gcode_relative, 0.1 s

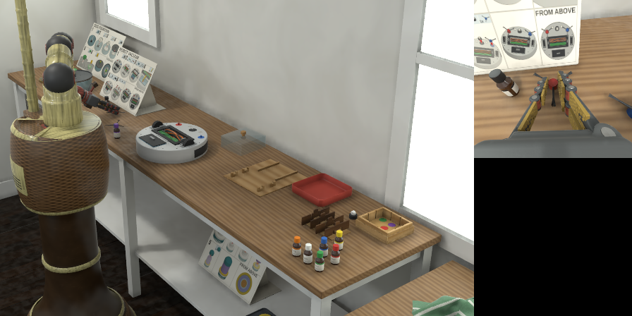R 541 659 35, 84 -2 -55, -3 -100 -1, 22. Base. Camera -889 -2663 1400, 50 75 -42, 83 -55 0

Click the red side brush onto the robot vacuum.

G91 G1 X0.1 Y-0.5 Z11.9 A0.0 B0.0 C0.0 S0.0
